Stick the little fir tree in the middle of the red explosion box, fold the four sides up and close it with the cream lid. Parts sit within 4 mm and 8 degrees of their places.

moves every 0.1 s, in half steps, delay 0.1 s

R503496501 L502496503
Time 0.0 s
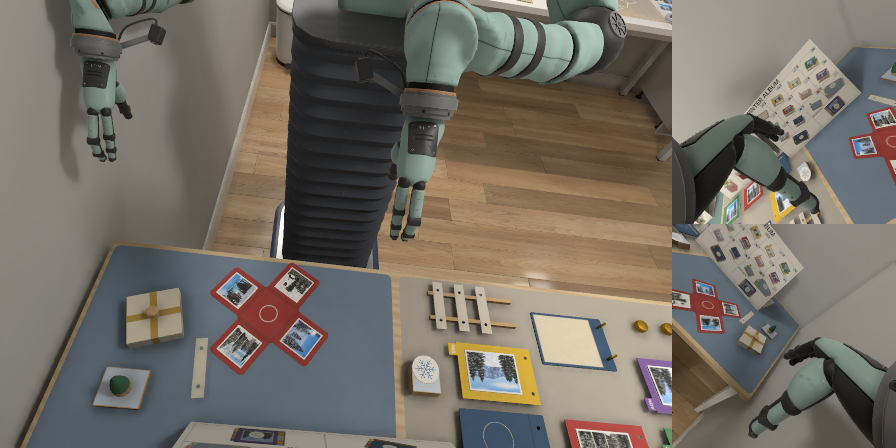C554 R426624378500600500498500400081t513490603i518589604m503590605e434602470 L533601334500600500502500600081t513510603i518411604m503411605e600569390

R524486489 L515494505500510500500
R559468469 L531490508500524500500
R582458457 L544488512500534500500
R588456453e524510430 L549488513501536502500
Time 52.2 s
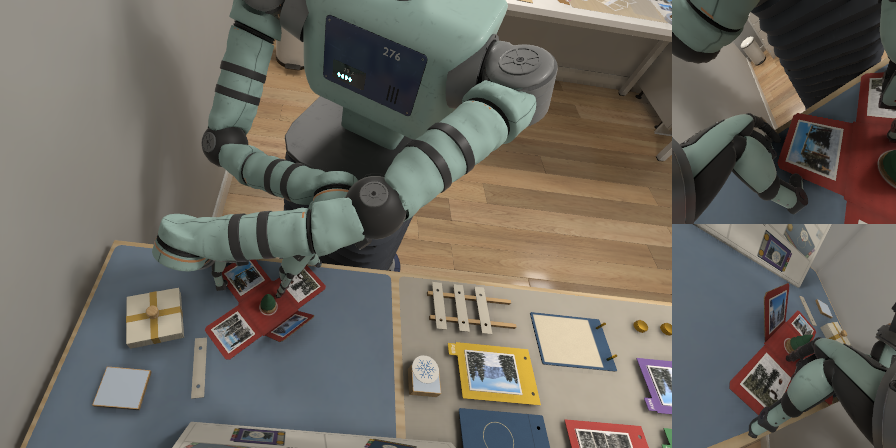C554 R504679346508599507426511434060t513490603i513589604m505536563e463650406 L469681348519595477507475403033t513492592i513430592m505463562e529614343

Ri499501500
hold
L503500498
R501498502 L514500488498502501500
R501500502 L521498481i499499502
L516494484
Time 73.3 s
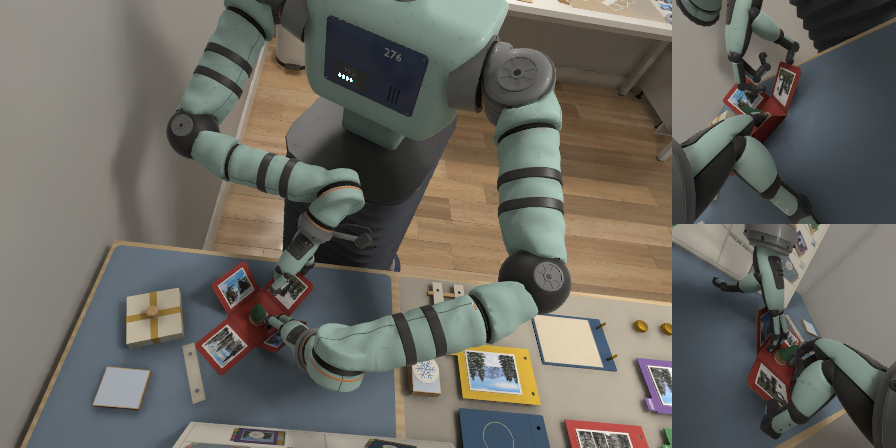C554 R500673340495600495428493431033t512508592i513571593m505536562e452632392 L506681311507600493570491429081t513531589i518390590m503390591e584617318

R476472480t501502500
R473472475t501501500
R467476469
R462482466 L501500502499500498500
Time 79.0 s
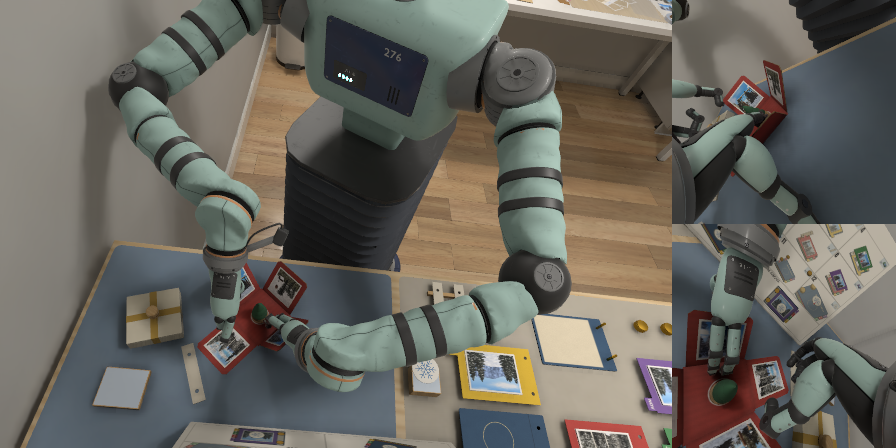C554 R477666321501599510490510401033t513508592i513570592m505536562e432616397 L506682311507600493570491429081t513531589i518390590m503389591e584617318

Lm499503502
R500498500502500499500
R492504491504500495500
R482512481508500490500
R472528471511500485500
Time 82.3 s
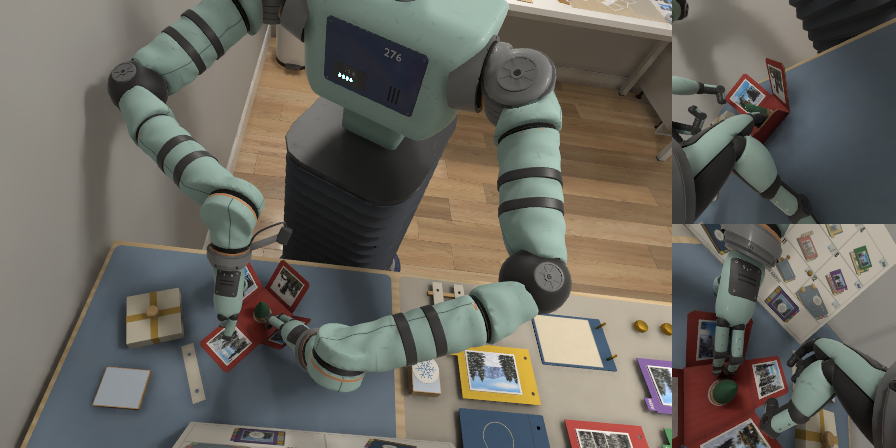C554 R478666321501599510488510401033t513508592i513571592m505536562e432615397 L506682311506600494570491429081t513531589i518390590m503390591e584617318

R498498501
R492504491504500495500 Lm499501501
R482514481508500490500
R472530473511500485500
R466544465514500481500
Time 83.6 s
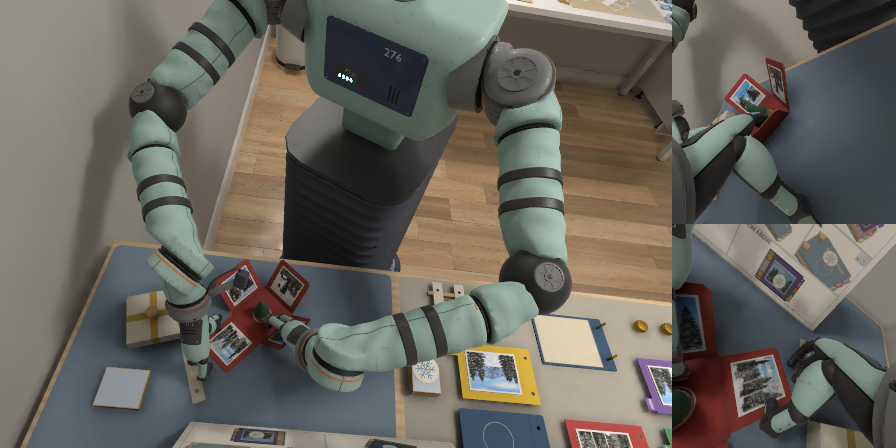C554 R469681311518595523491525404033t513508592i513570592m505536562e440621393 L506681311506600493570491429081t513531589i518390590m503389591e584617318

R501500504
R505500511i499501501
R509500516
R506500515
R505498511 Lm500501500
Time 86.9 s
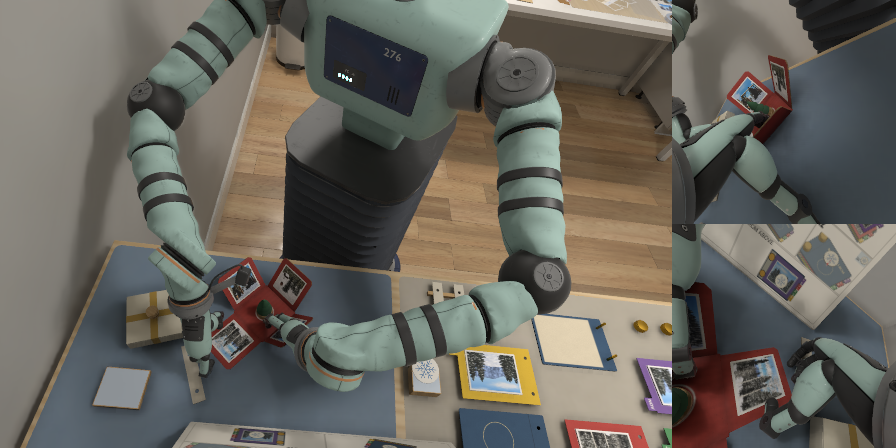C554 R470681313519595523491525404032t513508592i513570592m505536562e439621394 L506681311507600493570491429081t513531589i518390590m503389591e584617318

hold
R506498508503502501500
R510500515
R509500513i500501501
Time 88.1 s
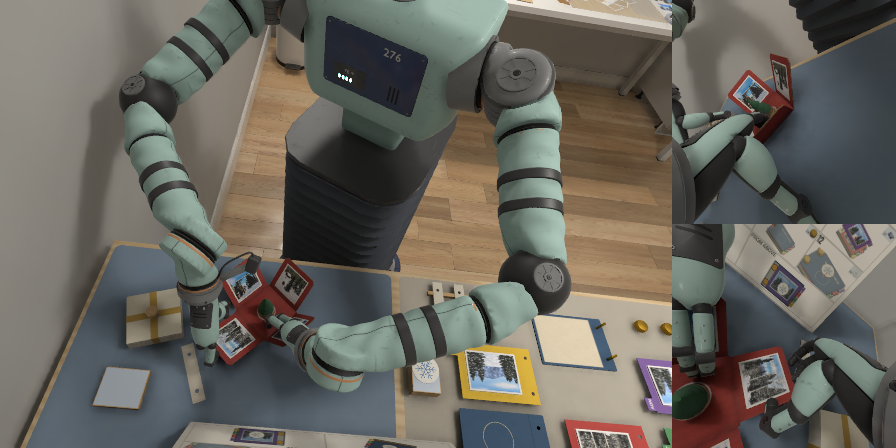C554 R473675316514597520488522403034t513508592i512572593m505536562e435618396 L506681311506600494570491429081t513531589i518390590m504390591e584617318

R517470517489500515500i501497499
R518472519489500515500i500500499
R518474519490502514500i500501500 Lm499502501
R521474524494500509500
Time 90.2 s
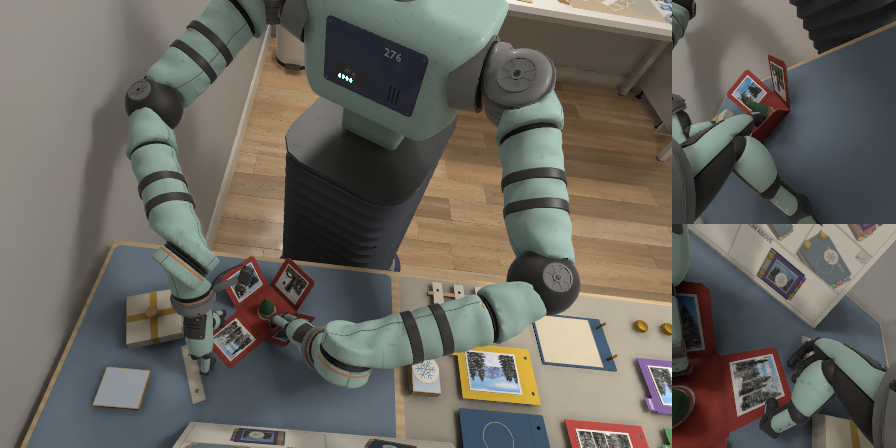C554 R471681314519595523489526404033t513508592i513570592m505536562e438620394 L509682312507600493572490431081t513531589i518390590m503389590e587617318

L499500503
Ri499500501 Lm501501501
L499496503500500500500t500498503i500502502m501503503
L501480502503500505500t500495505i500505504m501505505
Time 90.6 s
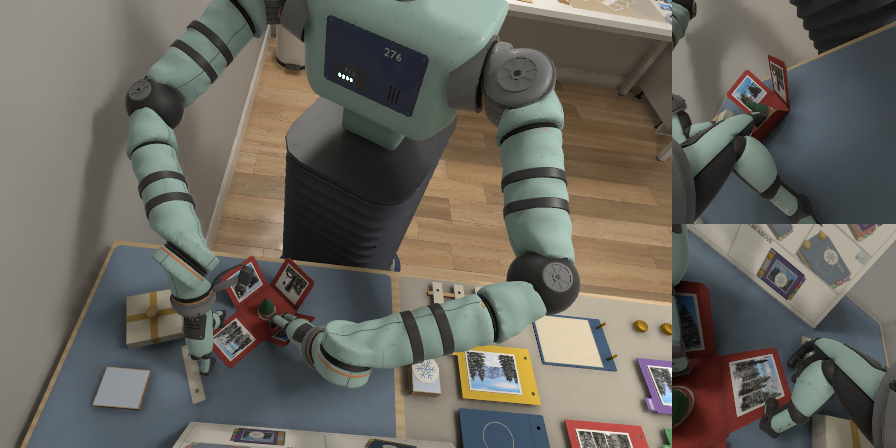C554 R471681313519595523489525404032t513508592i513570592m505536562e438620394 L509681312507600494572491431081t513531589i518391590m503390591e587617318

Ri499501501 L501464502507500510500m500505504
L499460503510500510500i500505504m500505504
L499464503511500509500t500498502i500504504m500505504
Ri500502501 L498472504510502510500i500504503m500505503
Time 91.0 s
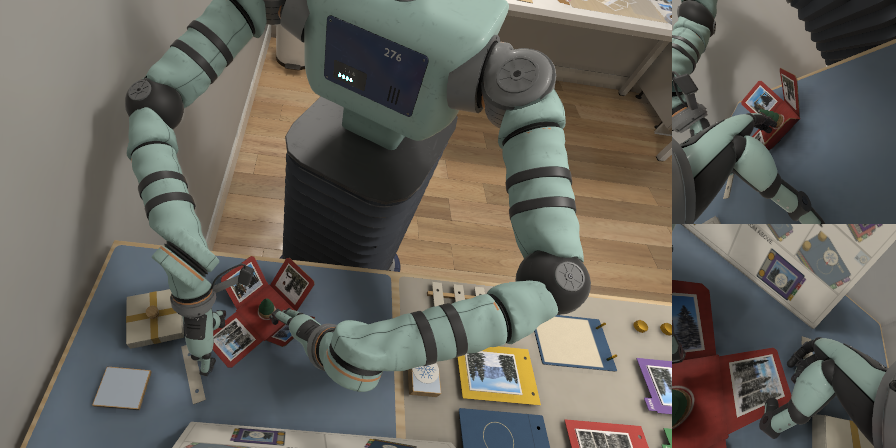C554 R471681313519595523489525404032t513508592i513570592m505536562e438620394 L509674312500600500572500431081t513526594i518396595m504396597e590615318

L495480506508500509500t500498502i500506504m500505504
L493488507508500509500t500497501i500507504m500505503
L493492507508500509500t500496502m500505503
L492492510508500509500t500497502i500505503m500506503
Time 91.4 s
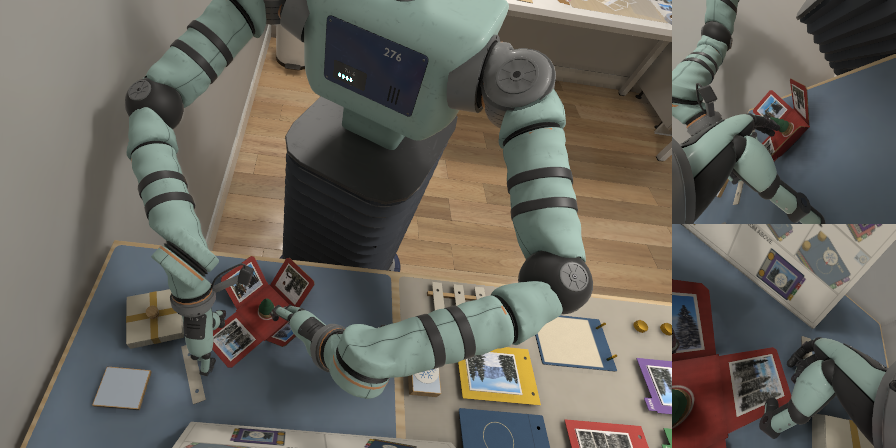C554 R471681314519595523489525404032t513508592i513570592m505536562e438620394 L507671313493600506572509431081t513524595i517403599m504401600e591616318

Ri499502501 L492492510508500509500t500499501i500504502m500505503
L494492509508500509500t500499501i500504503m500504503
Ri499503502 L494492509508500509500t500497502i500504503m500504503
L493492507507500507500t500496503i500505503m500505502
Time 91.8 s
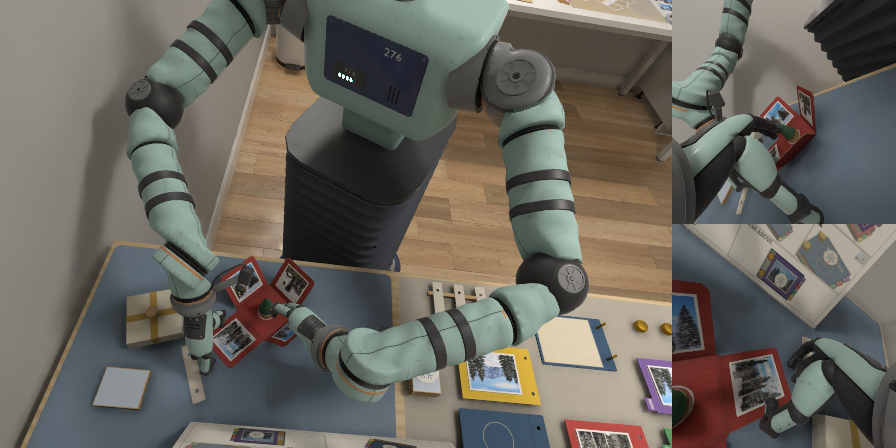C554 R471681314519595523489525404033t513508592i513570592m505536562e438620394 L505670315486598513571519432081t513520598i517408603m504408604e592619319

L491494508507500507500t500495502i500507502m500506501
L492494510508500509500t500495502m500506500
L494492509508500509500t500493504i500505501m500505500
Ri499503501 L493492507508500509500t500496503i501501500m500505500
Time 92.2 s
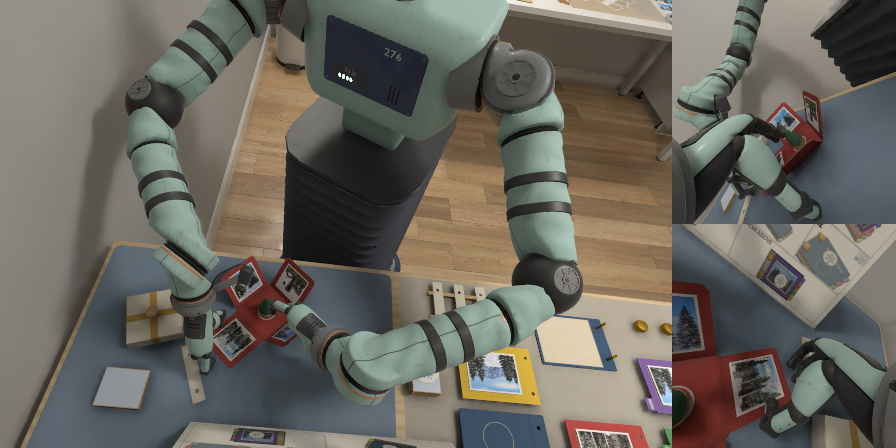C554 R471681314519596523489525404032t513508592i513570593m505536562e438620394 L504669317480596519569528433081t513514601i517418606m504415605e592621320

L491494508508500509500t500496502i501499499m500505500
L492494510508500509500t500495502m500505500e497506502
L494494509507500507500t500494502i500497498m500505500
Ri499504500 L496494505503500505500t500494501i500497498m500505500
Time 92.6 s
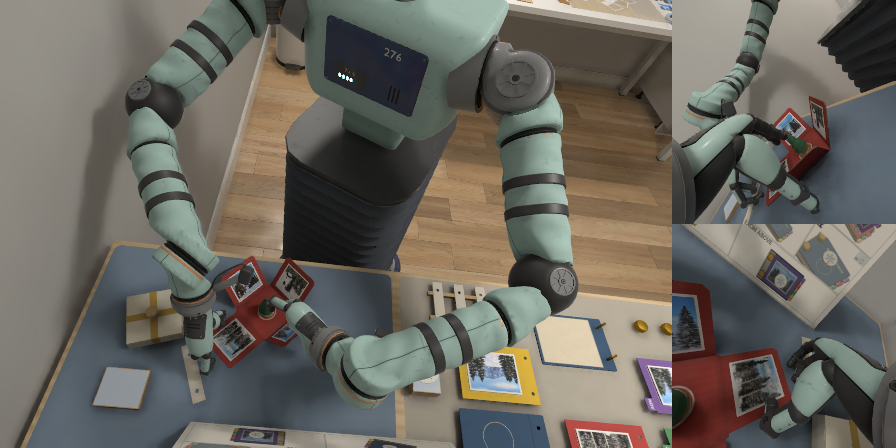C554 R471681314519596523489525404032t513508592i513570593m505536562e438620394 L502668319474593525567536435075t513508604i518421607m504421605e591623321

Li500492498m500505500
Lt500495500m500505500
Lt500496500m500505500
Lt500495500m500505500
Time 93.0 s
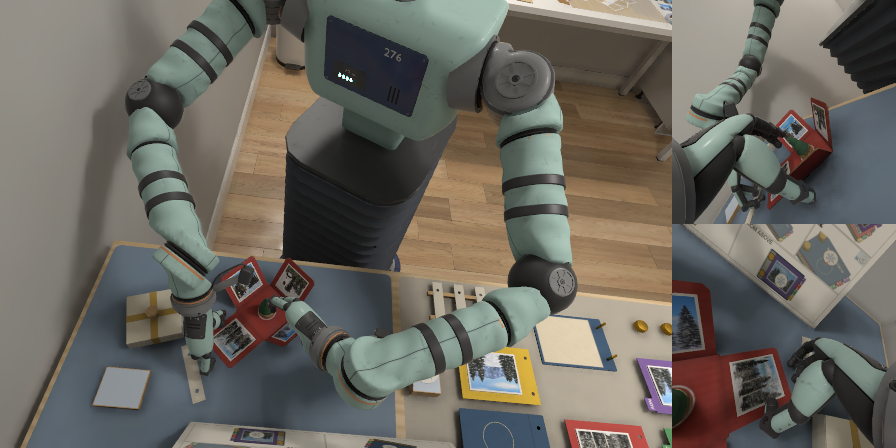C554 R471681314519595523489525404033t513508592i513570592m505536562e438620394 L502668319473593526567537435069t513502605i518414605m504427605e591623321

Lt500495500m500505500
Lt500496500m500505500
Ri500504501 Lt500496500m500505500
Lt500496500m500505500
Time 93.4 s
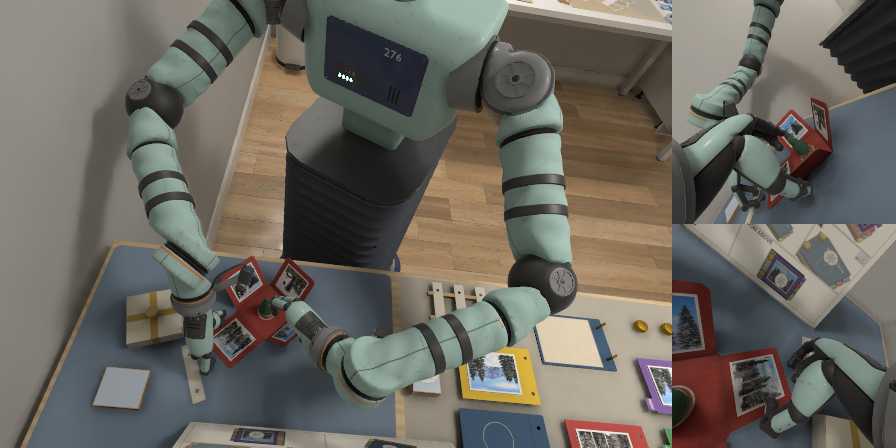C554 R471681314519595523489525404033t513508592i513570592m505536562e438620394 L502668319473593526567537435060t513496605i518413605m504434605e591623321

Lt500496500m500505500
Lt500496500m500505500
Lt500496500m500505500
Lt500496500m500505500
Ri499504501 Lt500496500m500505500
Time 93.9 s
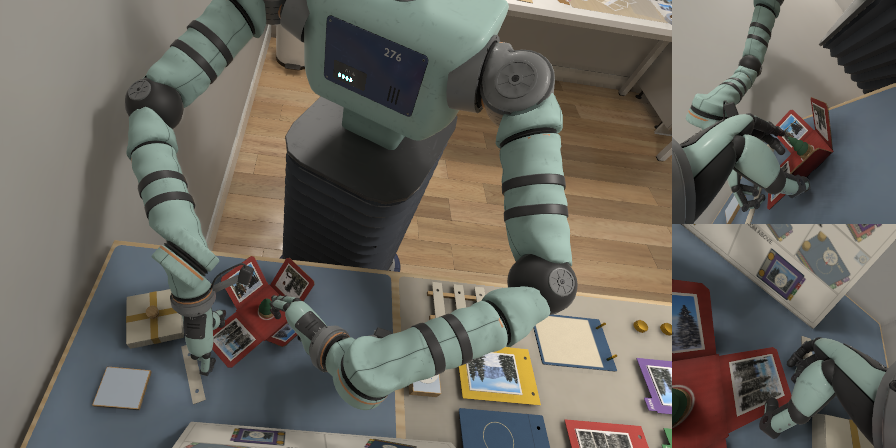C554 R471681314519595523489525404033t513508592i513570592m505536562e438620395 L502668319473593526567537435053t513492605i518413605m504440605e591623321

Lt500496500m499505500
Lt500496500m499505500
Lt500496500m500505500
Lm500505500
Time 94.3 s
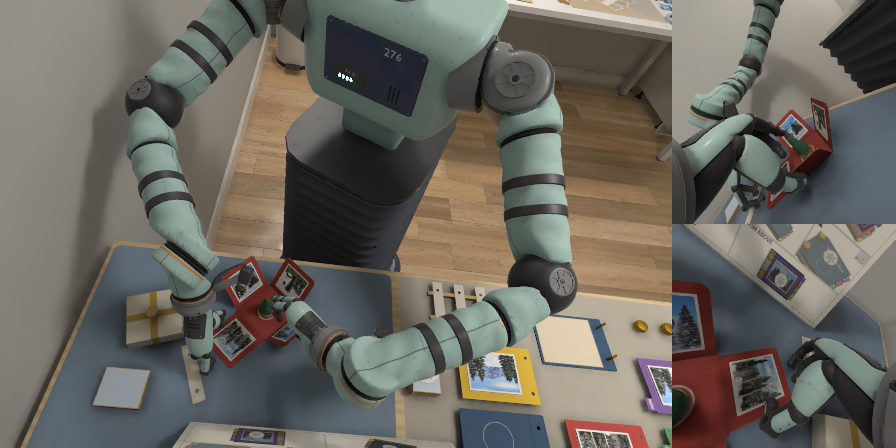C554 R471681314519595523489525404033t513508592i513570592m505536562e438620395 L502668319473593526567537435046t513488605i518413605m503446605e591623321

Lt500497500m500505500
Lt500497500m500505500
Ri499505502 Lt500496500m500505500
Lt500496500m500505500
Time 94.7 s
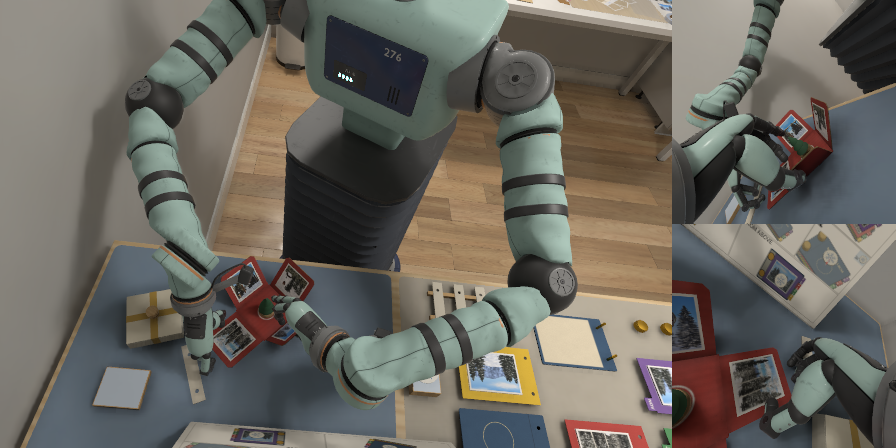C554 R471681314519595523489525404033t513508592i513570592m505536562e438620395 L502668319473593526567537435039t513484605i518413605m503452605e591623321

Lt500496500m500505500
Lt500496500
Lt499496500
Lt499496500
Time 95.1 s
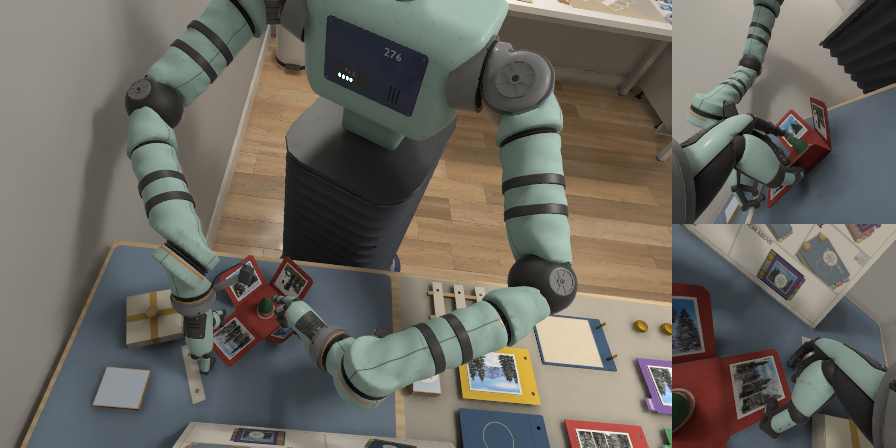C554 R471681314519596523489525404033t513508592i513570593m505536562e438620395 L502668319473593526567537435032t513479605i518413605m503458606e591623321

Ri499505501 Lt500496500
Lt500496500
Lt500496500
Lt500495500
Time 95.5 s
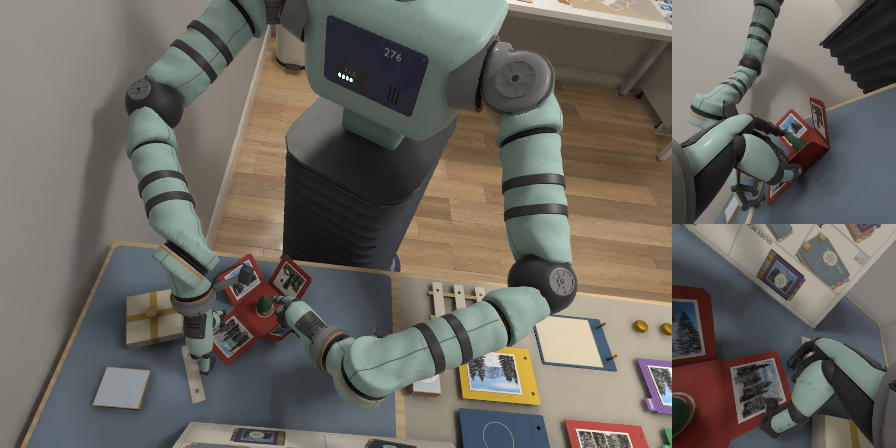C554 R471681314519596523489525404033t513508592i513570593m505536562e438620395 L502668319473593526567537435027t513475605i518413605m503458606e591623321

Lt500495500
Lt500495500
Lt500495500
Ri499505500 Lt500497499i500503501m500503499
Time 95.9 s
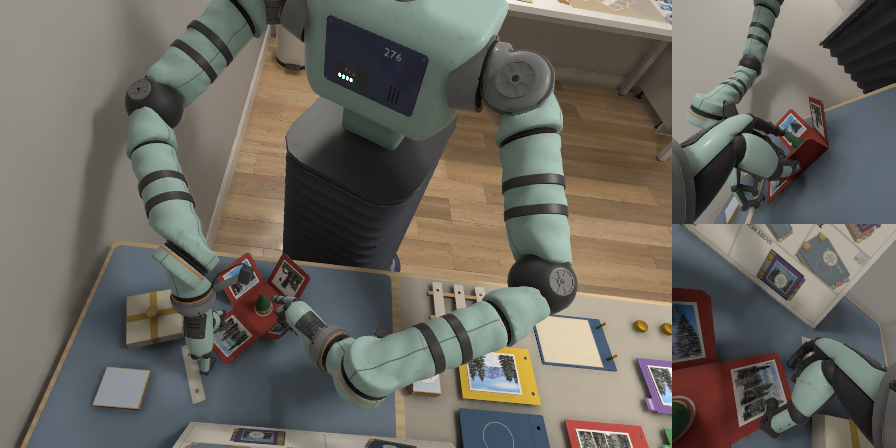C554 R471681314519596523489525404033t513508592i513570593m505536562e438620395 L502668319473593526567537435023t513470605i518413605m503458606e591623321

Lt501493497i500506502m500505498
Lt501489495i500509503m501507497
hold
Li500505501m501506497
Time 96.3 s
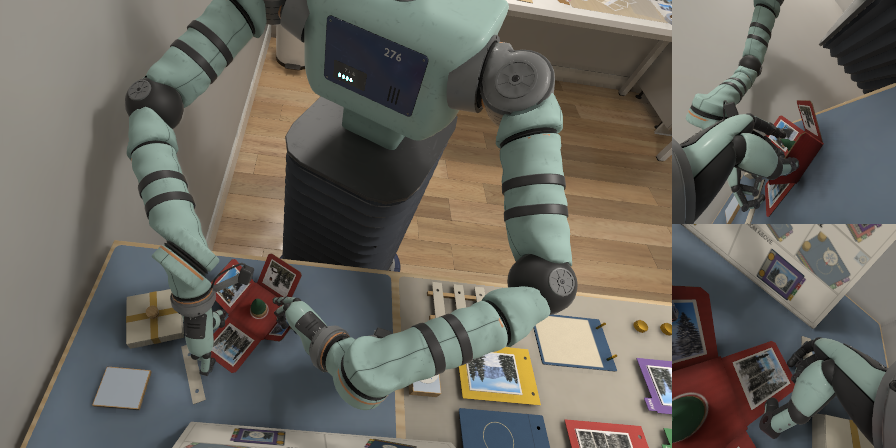C554 R471681314519595523489525404033t513508592i513571592m505536562e438620395 L502668319473593526567537435014t514466604i518421607m503458606e591623321

Lt500492497m500507496
hold
L502496506497500502500
Ri499504501 L504496509493500505500
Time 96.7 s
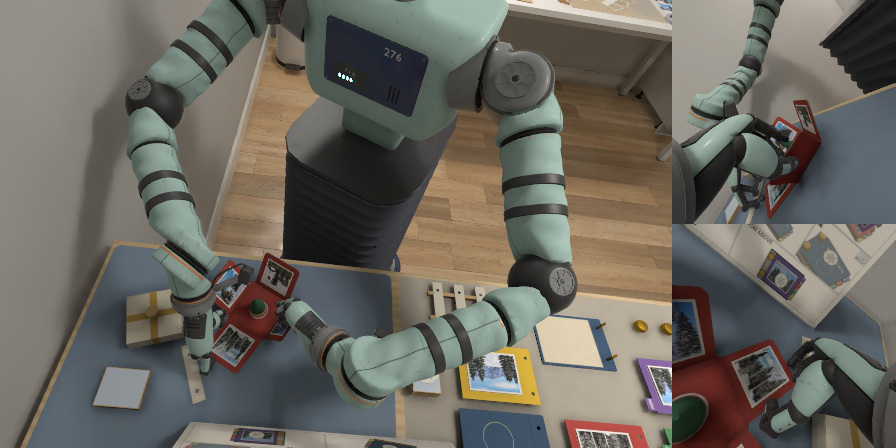C554 R471681314519595523489525404033t513508592i513571592m505536562e438620395 L502668319473593526566537435012t514466604i518425608m503459605e591623321

L505496511491500504500
L505494511491500504500
L505494511492500506500
L506496508493500505500t499493497
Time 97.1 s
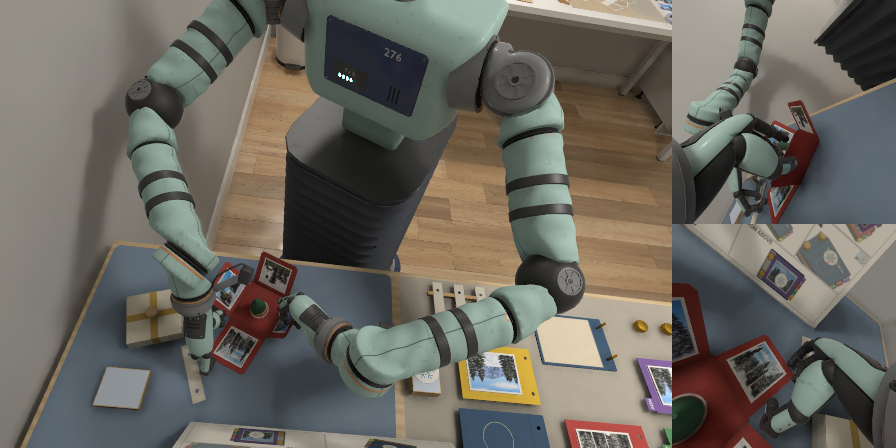C554 R471681314519595523489525404033t513508592i513571592m505536562e438620394 L503667321469593519565535433011t514466603i518425608m503459605e596623322

Ri499504502 L503496505m501507496
hold
L499498503
hold
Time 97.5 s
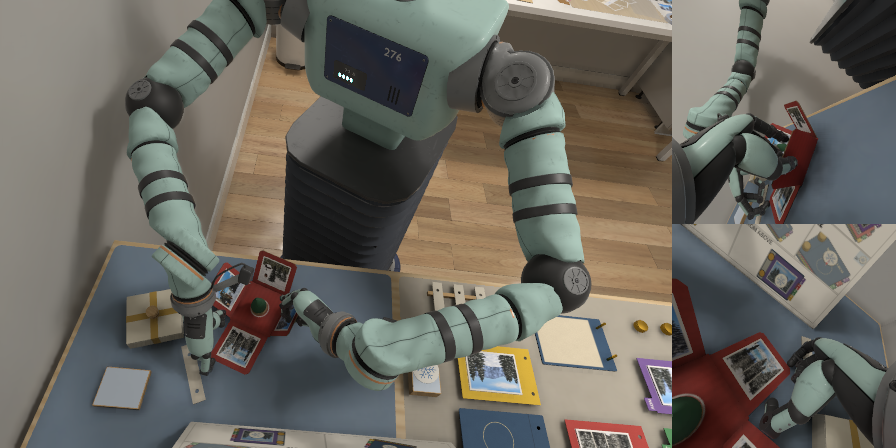C554 R471681314519595523489525404033t513508592i512571593m505536562e438620394 L503667322468593517564535432011t513465603i518425608m502459605e597623322

R499498503 L499498503498500501500
R499490498 L501496504492500503500
R497482492501496502500 L503494508489500505500
R502482492500486500500 L504494509489500505500m502507496
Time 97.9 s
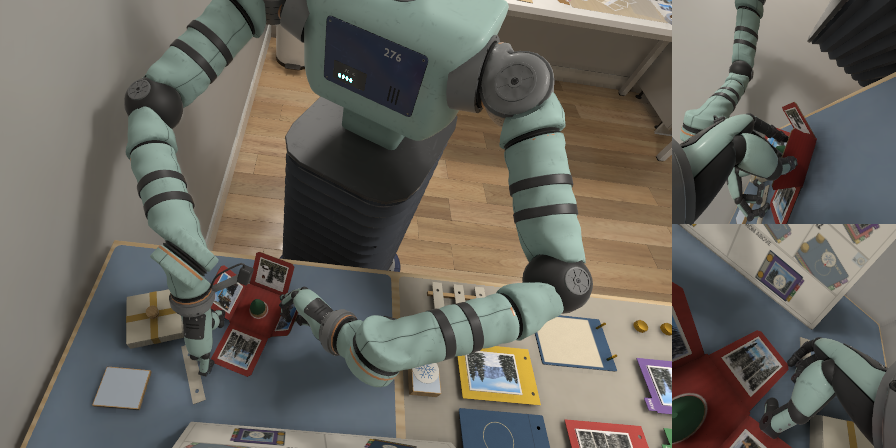C554 R470679312518595523490526404035t513508592i512574594m505536562e438619394 L503667322466593513564533430010t513465603i518425608m502460604e599624322

R506484491500478500500i501497499 L504492509488498504500t499494498
R508488490500476500500 L502492510486500505500
R508490490500474500500i501497499 L502494511487500506500
R506490491500474500500 L502496511489500505500t499496498
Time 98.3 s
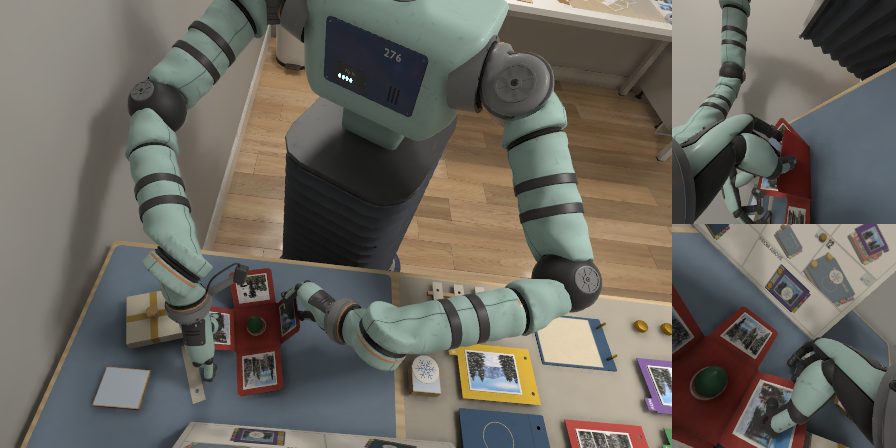C554 R471677310514595527508526404033t513508592i513572593m505536562e442618391 L504666323462593504563528427008t513463602i518425608m502461604e602623323

R506490491500474500500 L503496508489500505500
R507490493500472500500 L502496506t501493497m501501499
R505492494500476500500
R505494497500488500500
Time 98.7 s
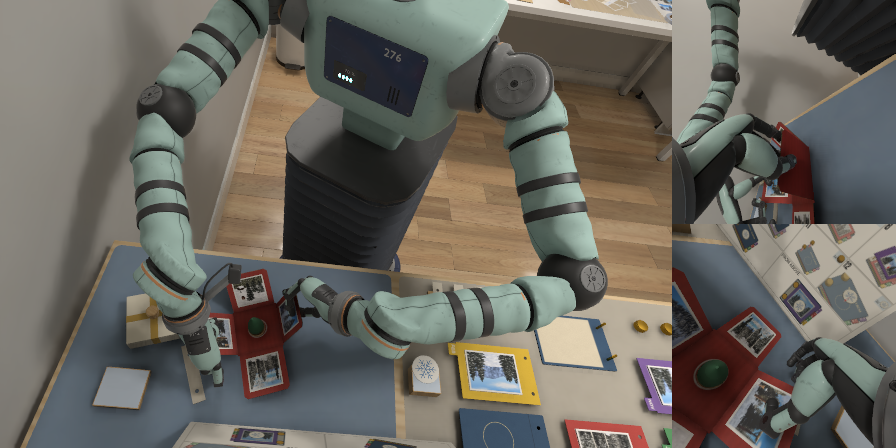C554 R473676308509595529525526407033t513508592i513571593m505536562e445618388 L504666324460592499562526426007t514462602i518425608m503461604e604623323

R501496502 Lm501502499
hold
Lt499496499
hold
hold
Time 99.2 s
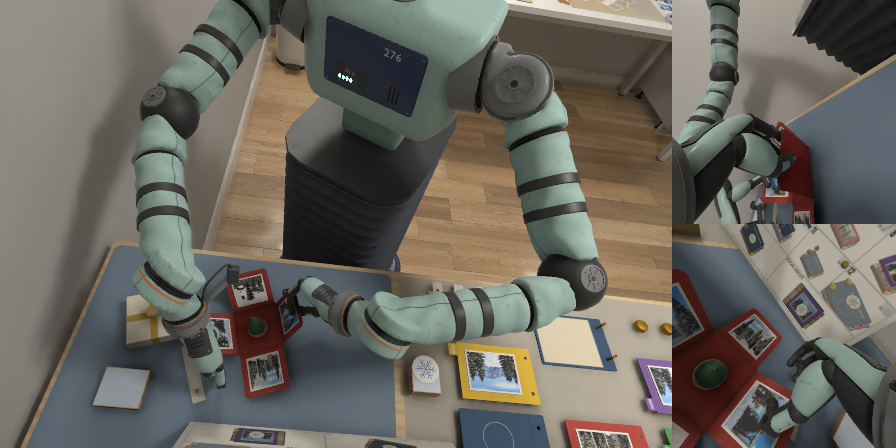C554 R473676307508595530527526408033t513508592i513571593m505536562e447617387 L504666324460592499562526426006t515461602i518425608m503460604e604623323

hold
Lt499496498
R498496504
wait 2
R501476504 L502500503
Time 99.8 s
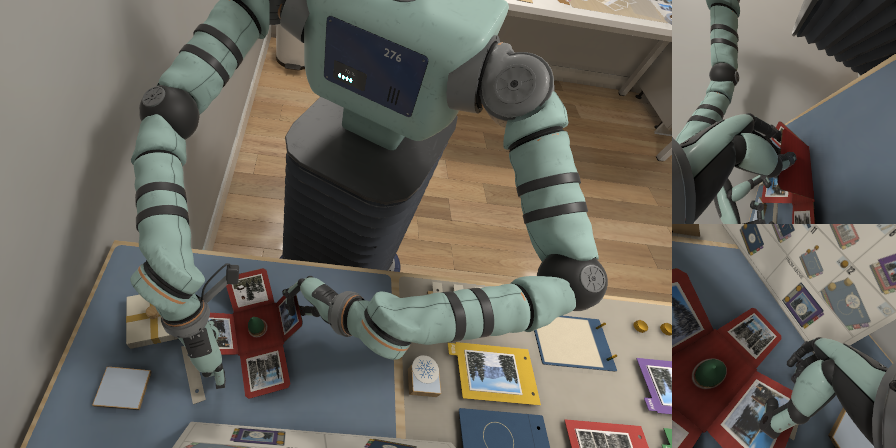C554 R472676307508595530527526408033t513508592i513571593m505536562e447617387 L504666324460592499562526426006t515460602i518425608m503460604e604623323

R501456504497500499500 L504506502
R500450507491500501500 L505506504
R501448512486500505500 L503506505499500498500
R503444518480500506500 L503506505
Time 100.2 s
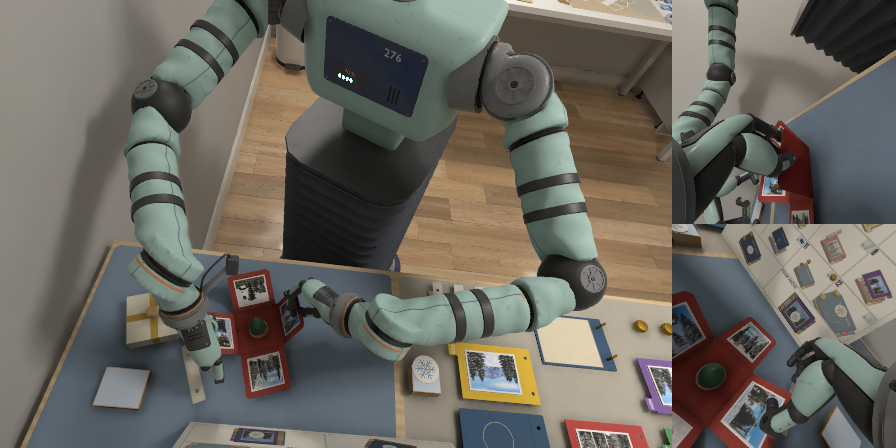C554 R473668308507597525527522406033t513508592i513571593m505536562e440614390 L505667324460592499562526426006t515460602i518425608m503460604e605624324

R503444522473500507500 L503506505
R504444524470502506500e452486536 L503506505
R503448522473502507500 L503506505
R503468515483500504500
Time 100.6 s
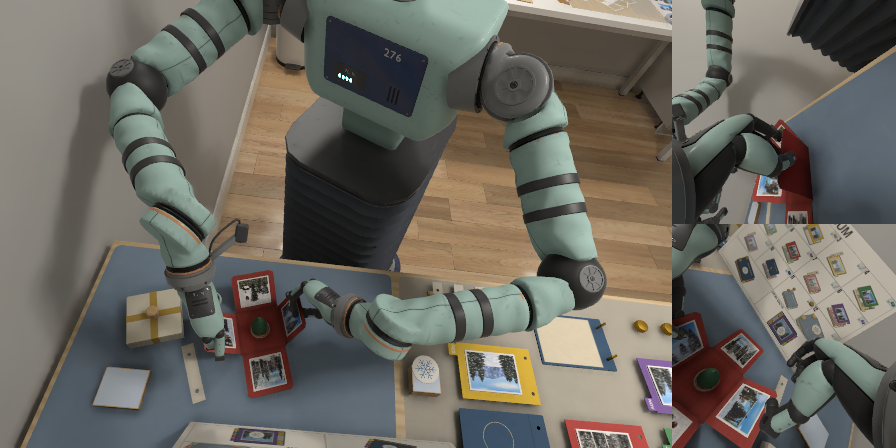C554 R473656311501600505525504403033t513508592i513571593m505536562e430611397 L506669325461592499562526426005t515460602i518425608m503460604e605625324

L501500502
hold
hold
hold
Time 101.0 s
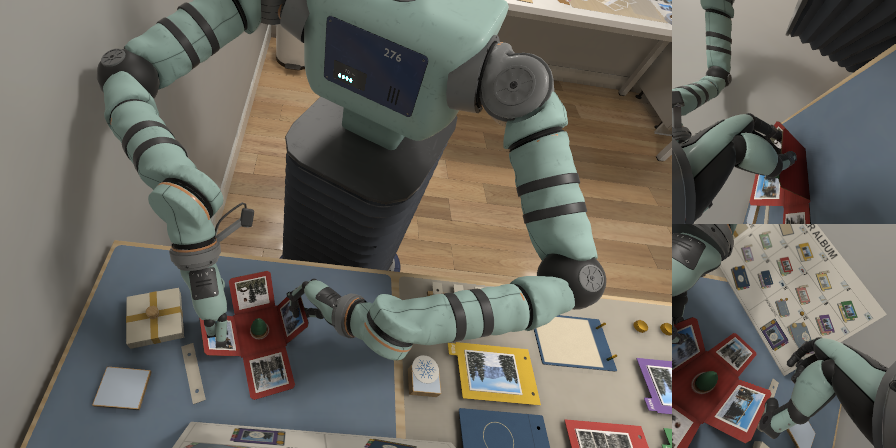C554 R474653312500600500525500403033t513508592i513571593m505536562e429611398 L506670325461592499562526426005t516460601i518425608m503460604e605625325

hold
Lt498504502i500495499m500496501
Lt496529506i500482494m498470504
Lt497557498i500471487m499442496
Lt498563486i500472485m501438485
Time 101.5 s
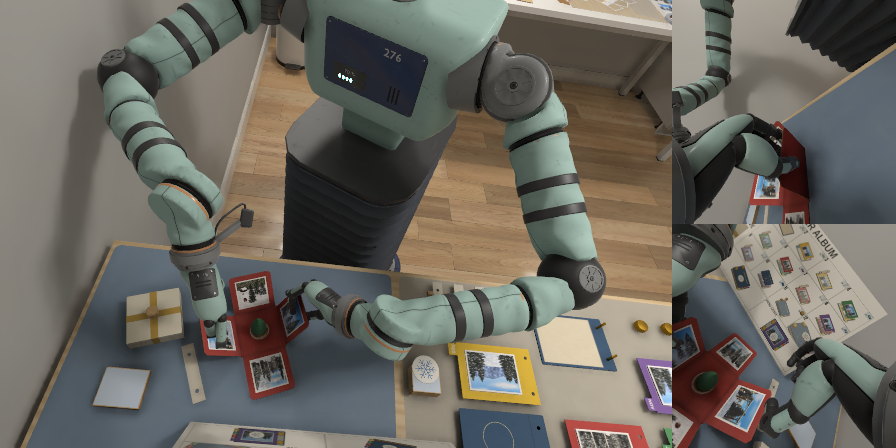C554 R474653312500600500525500403033t513508592i513571593m505536562e429611398 L506670325461592499562526426034t513475606i518416606m502442608e605625325

Lt499540487i500481488
Lt499522486i500489491
Lt501509493i500493494m500494495
Lt501505495i500495494
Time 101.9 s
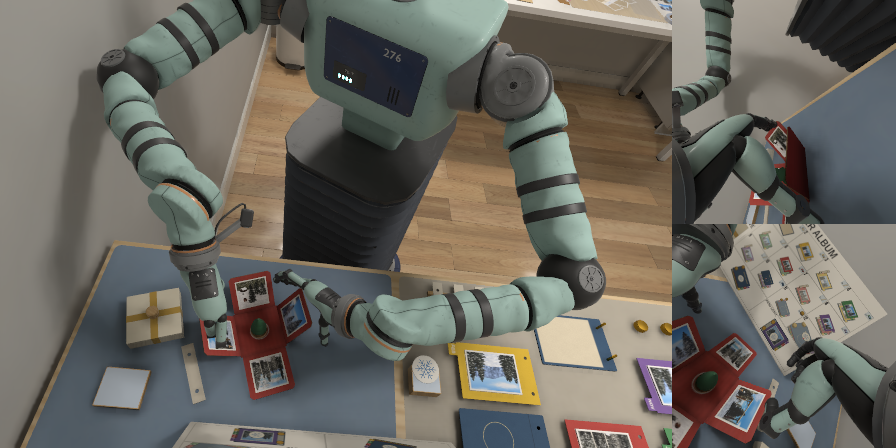C554 R474653312500600500526500403033t513508592i513571593m505536562e429611398 L506670325461592499562526426081t512529591i517393595m504390592e605625324

hold
Lt500501499i500497496
Li500499498
R501496502e511530502
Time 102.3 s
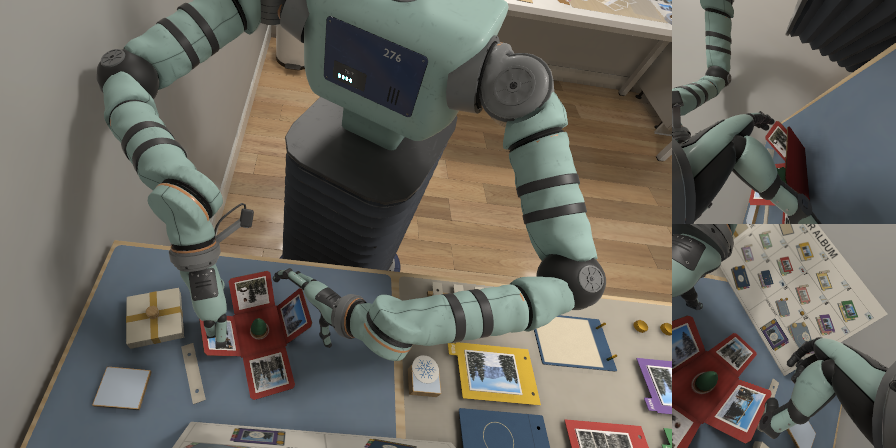C554 R473653312500600500525500403033t513508592i513571593m505536562e429611398 L506670325461592499562526426081t513531589i517389590m503389591e605625324

Re525560505
Re535572508
Re542572505
Re550570502
